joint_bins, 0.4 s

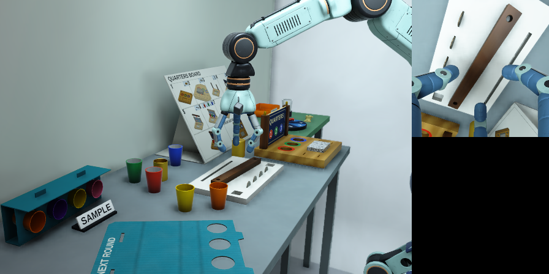R joints -35 40 68 -6 64 46, 489 351 99, 0 0 -100, 99 -15 0, 62, tips 0 -39 147, 34 20 147, -34 20 146. Torso joints 209. Base. Camera 139 1308 398, 40 -88 -26, -91 -42 1

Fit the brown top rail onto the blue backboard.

132 135 136 128 112 126 112 128 128 128 128 128 128 128 128 128 128 128 128 128
